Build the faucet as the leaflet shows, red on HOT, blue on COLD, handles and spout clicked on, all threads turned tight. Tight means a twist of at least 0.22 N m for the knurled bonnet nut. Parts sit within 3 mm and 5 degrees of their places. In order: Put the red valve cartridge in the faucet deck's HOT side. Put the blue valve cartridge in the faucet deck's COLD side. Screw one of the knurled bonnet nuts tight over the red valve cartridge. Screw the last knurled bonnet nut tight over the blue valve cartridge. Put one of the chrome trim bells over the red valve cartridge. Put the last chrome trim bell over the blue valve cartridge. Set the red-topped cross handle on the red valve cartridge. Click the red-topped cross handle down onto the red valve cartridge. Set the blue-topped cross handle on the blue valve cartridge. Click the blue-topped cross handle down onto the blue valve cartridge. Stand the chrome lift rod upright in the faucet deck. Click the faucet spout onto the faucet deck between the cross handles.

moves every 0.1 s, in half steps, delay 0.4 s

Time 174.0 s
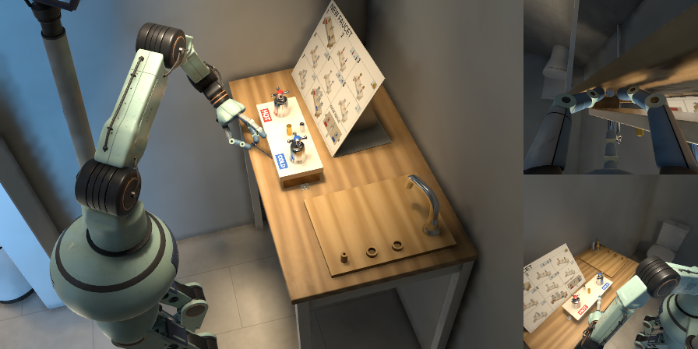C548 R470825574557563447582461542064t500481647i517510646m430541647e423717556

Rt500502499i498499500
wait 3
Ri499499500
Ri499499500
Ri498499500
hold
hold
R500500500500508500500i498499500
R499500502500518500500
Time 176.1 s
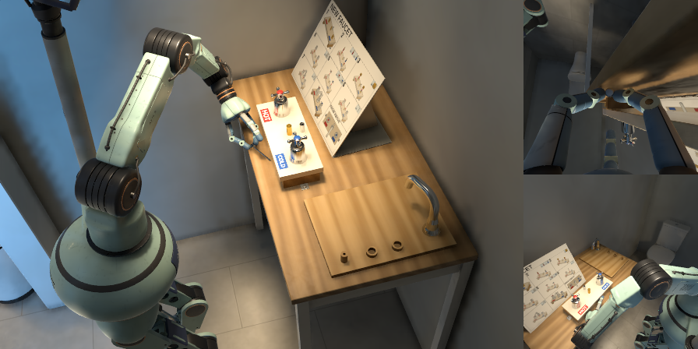C548 R470825572542563434590461520058t500482647i510506646m430541647e428721556

R505500480
hold
hold
Rt500500501
hold
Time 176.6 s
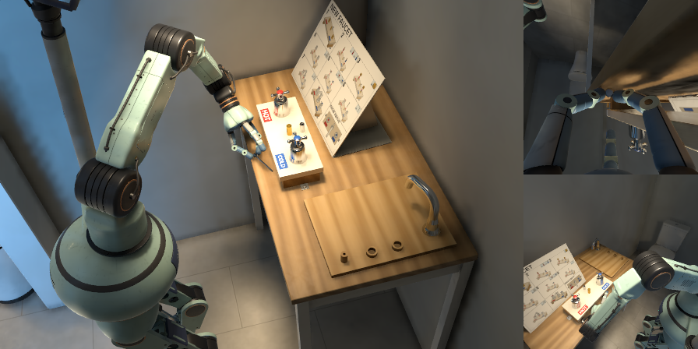C548 R473825562542563435590461520058t500483646i510506646m430541647e430717552

Ri499498500
Rt500501500i500497500
R500500500t500501499
hold
Rt500500499
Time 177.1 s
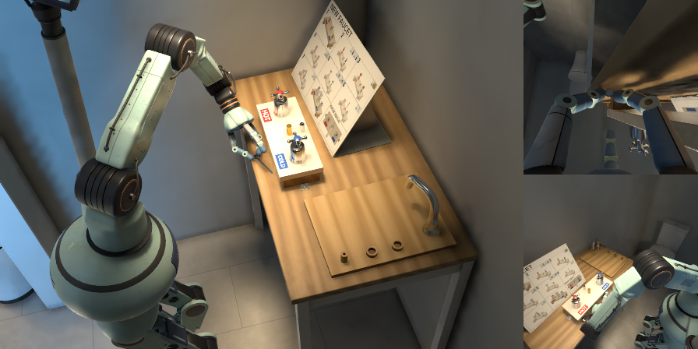C548 R473826561542563435590461520058t500482647i510506646m430541647e430717552

hold
hold
hold
hold
R505500485498496505500
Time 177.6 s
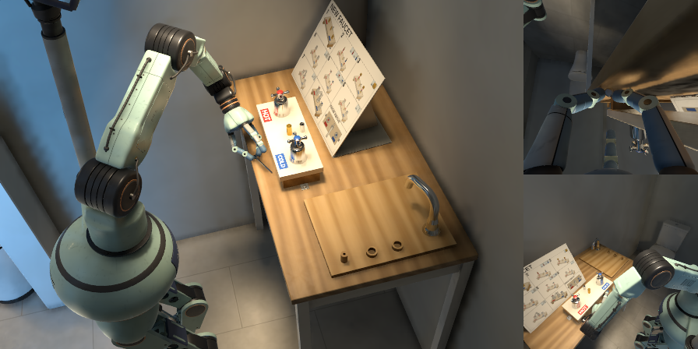C548 R473826562542563435590461520058t500482647i510505646m430541647e430717552

R511500470493492510500
R514500458494492508500
R513500456498496505500
R510500452
R511500450
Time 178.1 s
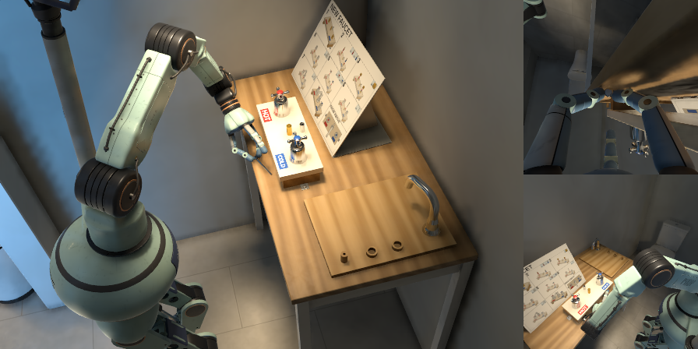C548 R474826558541563434591465523058t500482647i510505646m430541647e431716551

R511500450
R510500452
R509500456
R508500462
R505500478
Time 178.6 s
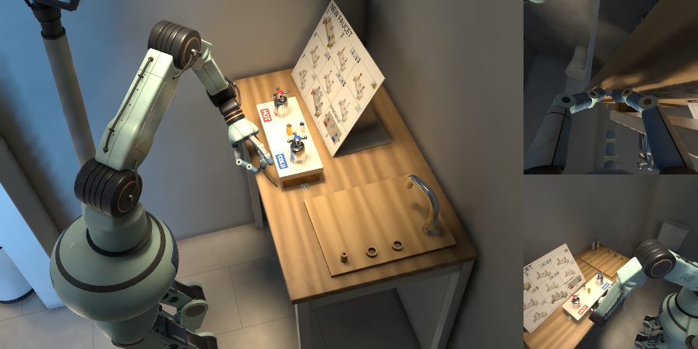C548 R477826545541563434591467526058t500482647i510505646m430541647e435711546

hold
hold
hold
R503500484500498500500
R507500466
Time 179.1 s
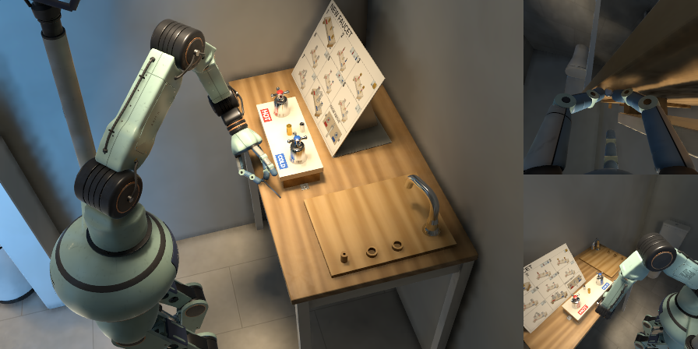C548 R479826538541563434591467525058t500481647i510505646m430541647e437708543

R510500454500496500500
R510502452
R510500452500492500500
R512500453500488500500
R511500457500486500500
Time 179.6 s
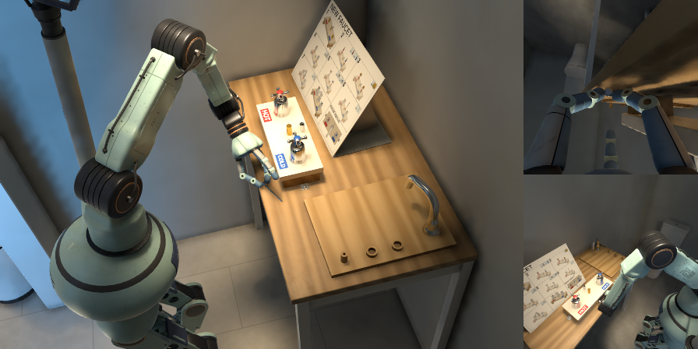C548 R480826531542563435590467527058t500481647i510505646m430541647e439707540

R512500464500482500500
R513500466500478500500
R513500466500476500500
R512500468500476500500
R512500468500476500500
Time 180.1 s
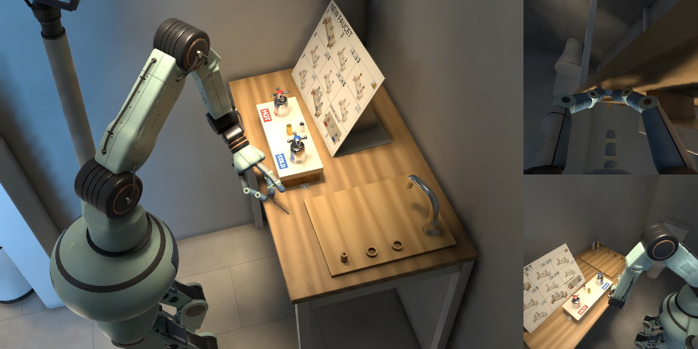C548 R484826520550563441587467537058t500481647i510505646m430541647e442703534

R510500472500476500500
R509500475500478500500
R507500485500488500500
hold
hold
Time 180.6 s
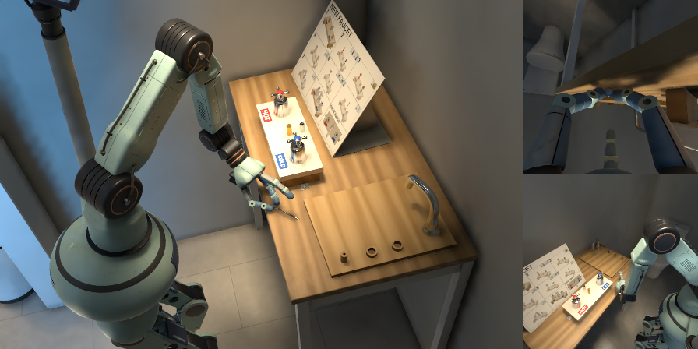C548 R487826511562563453576467556058t500481647i510505646m430541647e444700529

hold
Ri500501501m510494500
hold
Ri500501500m509494499
Rm508495499
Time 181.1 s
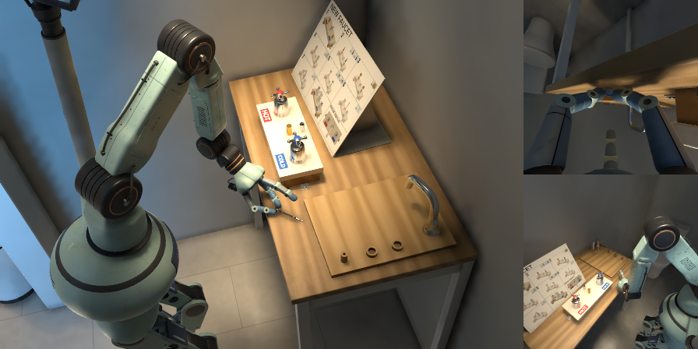C548 R488826510564563457573467560058t500481647i510505646m430541647e445700527

Rm509494500
Rm511494500
Rm511494500
Rm510494500
Rm510494500
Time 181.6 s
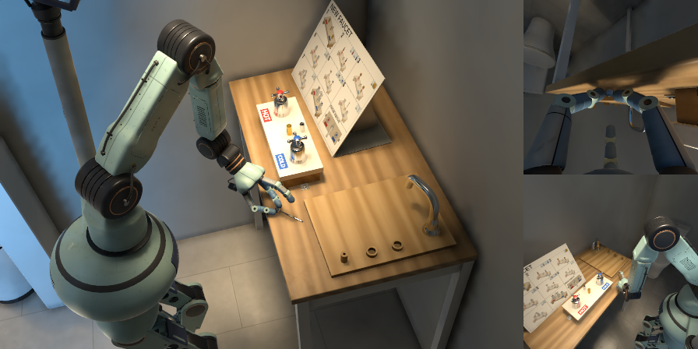C548 R488826510564563457573467560047t500482647i510506647m444532646e445700527

Rm511494500
Rm510494500
Rm510494500
Rm510494500
Rm510494500
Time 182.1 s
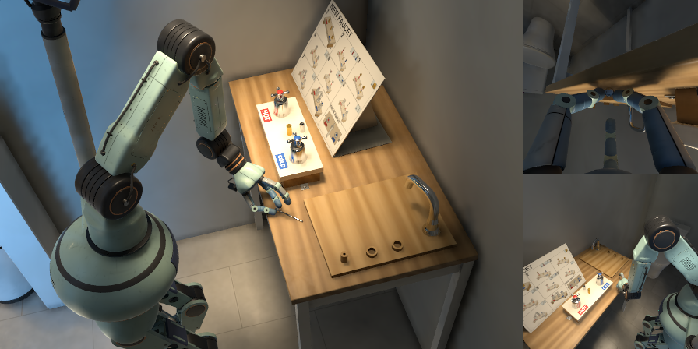C548 R488826510564563457573467560036t500482647i510506646m459524647e445700527

Rm511494500
Rm511494500
Rt500501499i498499499m501500499
Rt500503499i496497498m500500499
Ri497498498m497502499
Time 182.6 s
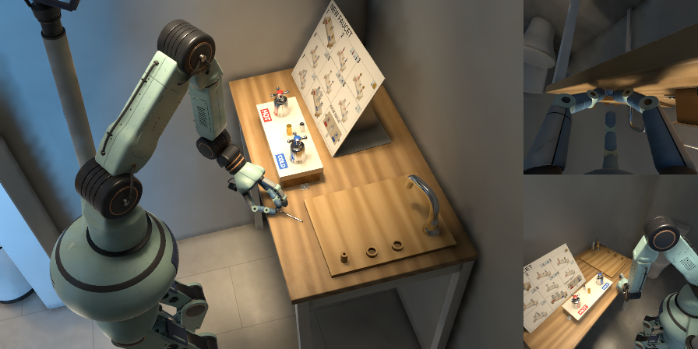C548 R488826510564563457573467560025t500482647i510506647m473515647e445700527

Rt500503500i497498499m499500500
R500494500
R501484498i499498500
R502476496
R502472495t500495500i510505501m506497500
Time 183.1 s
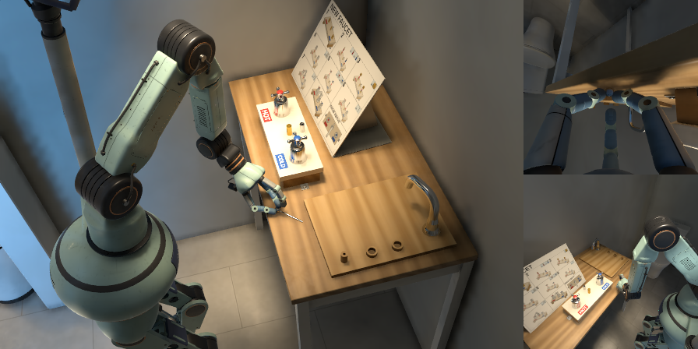C548 R488826510564563457573467560020t500483646i508506645m476514646e445700527

R503470488m506497501
R505468478i510506501
R508468473
R508472477
R507482485
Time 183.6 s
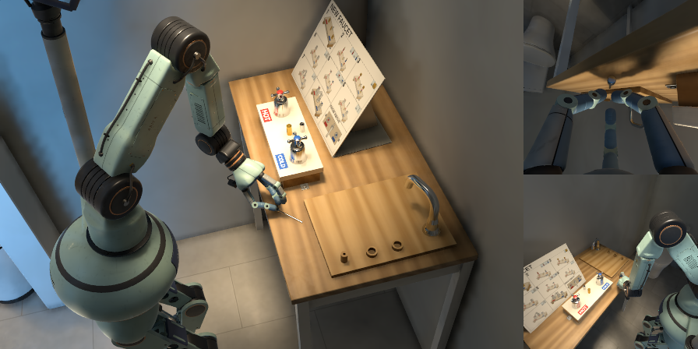C548 R489819508564563457573467560022t500482646i513507646m479512646e443694523

R502492495
hold
hold
hold
Rt500496502i502501501m498501501
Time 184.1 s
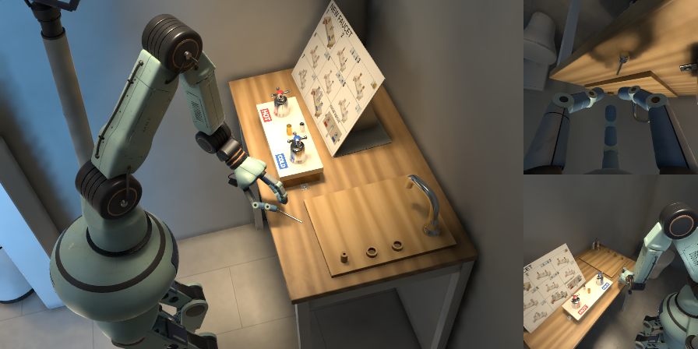C548 R491813503564563457573467560026t500480646i518511647m482511647e441688516

Rt500485504i514508504m485509504
Rt500470506i531518505m474515505
Rt500452503i543525502m461523503
Rt500458499i539523497m466519499
Rt500469495i526515495
Rt500484494i514508495m482510494
Rt500493497
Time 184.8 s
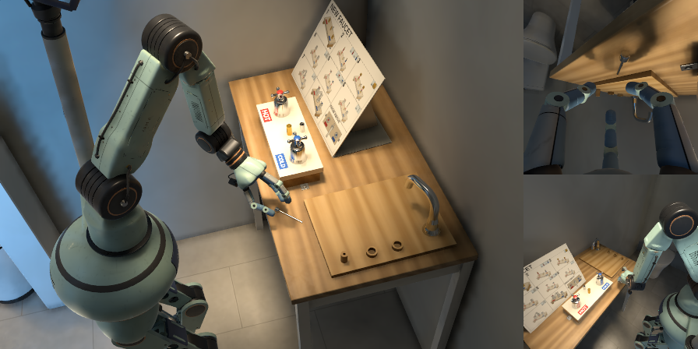C548 R490813503564563457573467560082t500451653i544525652m459524652e441688516

hold
R499496497499500502500t500507500i495497499m503498498
R497482488495502506500t500516500i490494500m510495500
R494470475489504515500t500513500i490494500m510494500
R486472463483508528500t500508499i490494500m510495500
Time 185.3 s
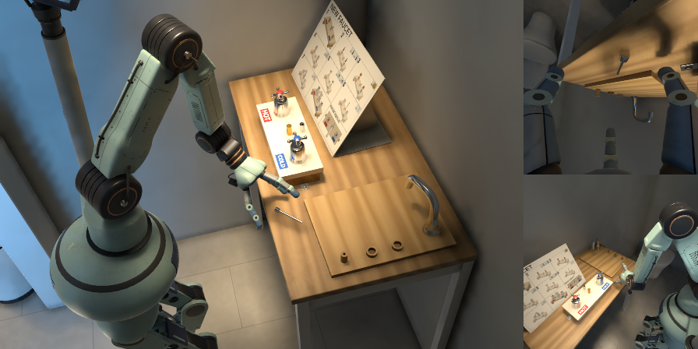C548 R490813503564563457573467560142t500420647i570541647m430540647e441688516

R478478455482510536500t500503499i490494499m509495499
R474484460486510540500t500503500i490494500m509495500
R473490468491508544500t500504500i490494500m510494500
R473496477497506547500t500506500i489494500m511494500
R473498486503502547500t500508500i489494500m510494500
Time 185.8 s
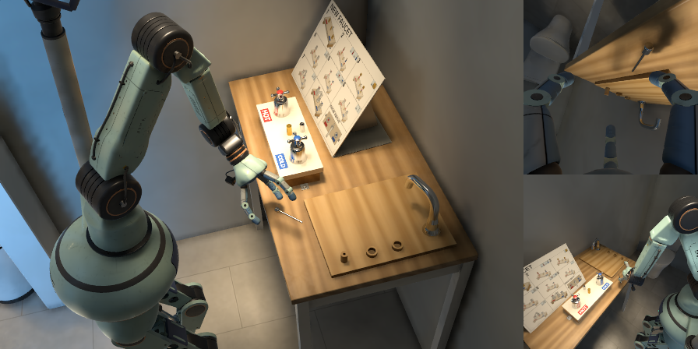C548 R487807495549569446580488559114t500435647i556532647m444533647e436682509

R477502498511500544500t500508500i490494499m510494500
R483504510518498543500t500508500i490494494m510494495
R491508520526494540500t500508500i490494491m510494492
R500510529531490534500t500508500i489494488m512493487
R515514535537486525500t500511496i490494491m510494490
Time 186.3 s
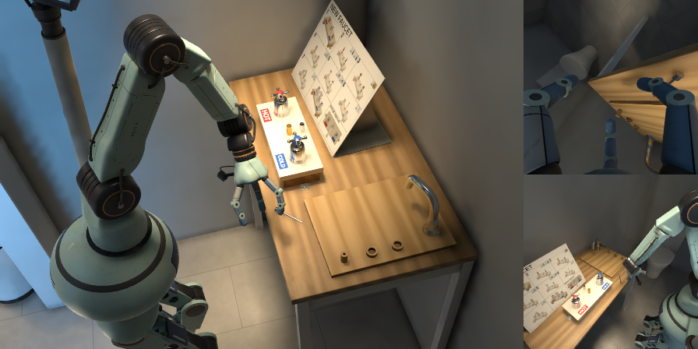C548 R479806490515582445580523556086t500444647i541524646m458524647e435678501

R529518539540484518500t500512492i491495494m510495493
R538520537537484510500t500512489i491495498m509495498
R545522531534484502500t500512489i489494499m511493499
R549526527530484496500t500510493i490494500m510494500
R546530519526486492500t500508497i495497500m505497500
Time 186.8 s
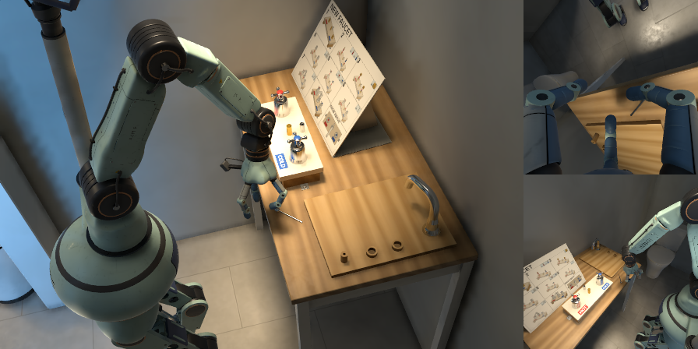C548 R480810499494596473566524572051t500459643i525515633m474515633e438679496

R535534514518490493500t500506499i497498500m504498500
R525534509511494494500t500505500
R514522504506496496500t500505500
Rt500507500
Rt500506500i499500500
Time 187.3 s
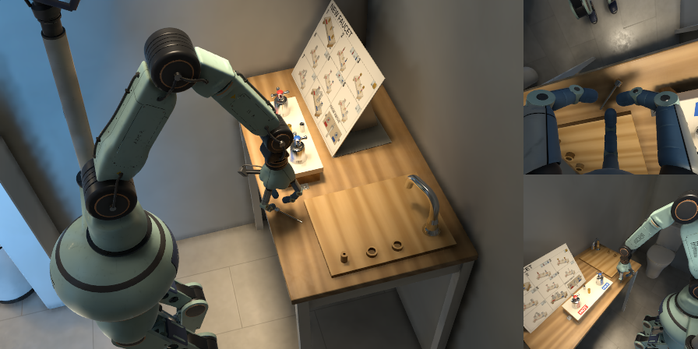C548 R492818506498600497556503583025t500473633i515509633m485509633e446684494

Rt500506500
Rt500502498i497498498m503498498
Rt500505497i492495495m508496495
Rt500501500i501500500m499500500
Rt500501501i502501501
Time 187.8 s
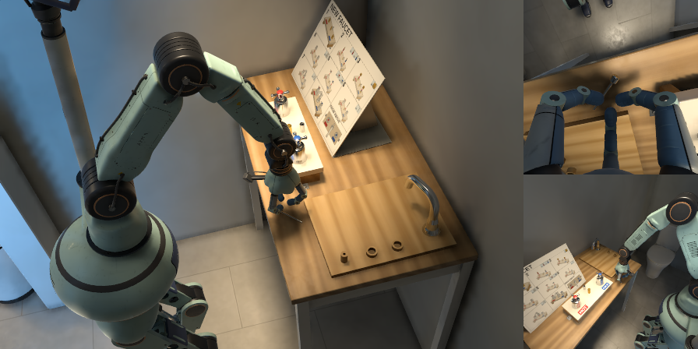C548 R494821507500600500554500584017t500481633i514508633m487508633e448685494

hold
hold
hold
hold
hold
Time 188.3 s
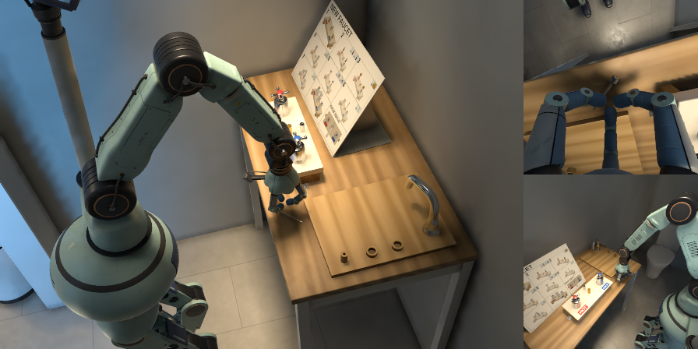C548 R494821507500600500554500584014t500485632i512507632m487507632e448685494

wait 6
R503514497500502500500
R506528492
R505534494
R503532499
R500530500
R500526500
R500514500
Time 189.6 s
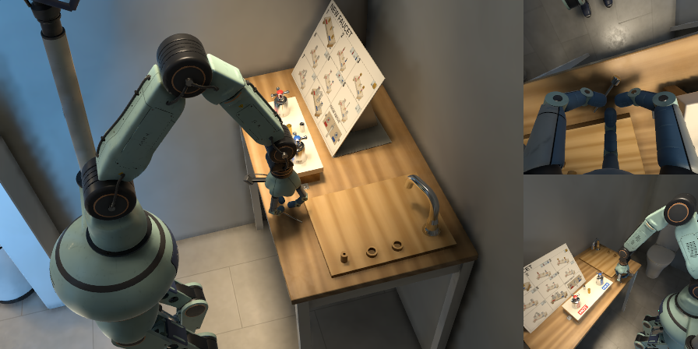C548 R495824506500600500555500584015t500485632i513507632m486507633e452688494

R500504500
hold
hold
R500502500
R500504500
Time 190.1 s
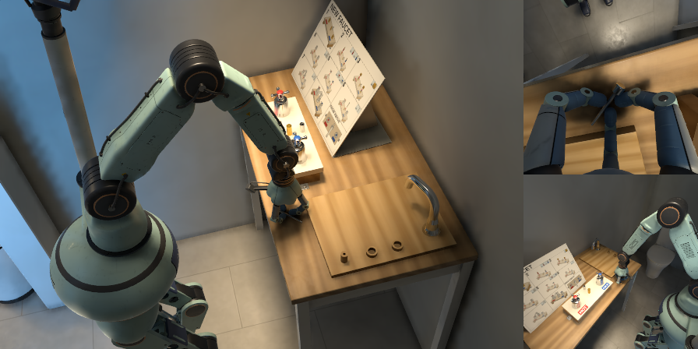C548 R495831506500600500555500584015t500485632i513507632m486507633e455691495

hold
hold
Rt500505500i496498500m504498500
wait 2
Rt500499500i496498500m504498500
Ri496497500m504498500
Rm504497500
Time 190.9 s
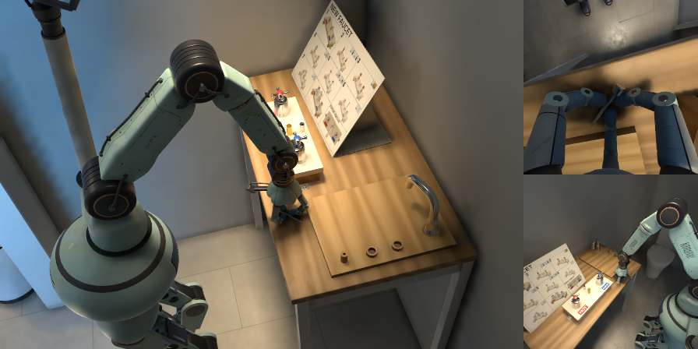C548 R495831505500600500555500584014t500485632i513507632m487507632e455692495

Ri496497500m504497500
Ri496497500m504497500
Rt500502499i498498498m502499498
Rt500504498i496497496m504498496
R500500500
